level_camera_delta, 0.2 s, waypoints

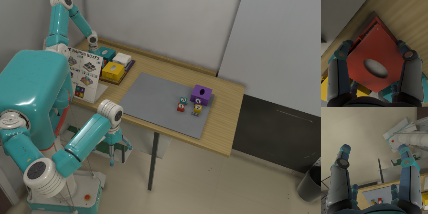R -113 887 643, 0 100 0, -11 0 99, 126, tips 0 -73 124, 73 0 123, 0 73 123, -72 0 123. L -358 1140 1542, 1 100 0, -95 0 30, 114, tips 0 65 124, 66 0 124, 0 -62 124, -69 0 124. Base. Camera 2023, 7 70 71, 100 -9 0

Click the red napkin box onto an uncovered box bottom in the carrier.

R500500501500500500499t500501500i499500500m500499500r500500500 L499519499500500499486t501481503i470500503m500529501r530500505 B500500500
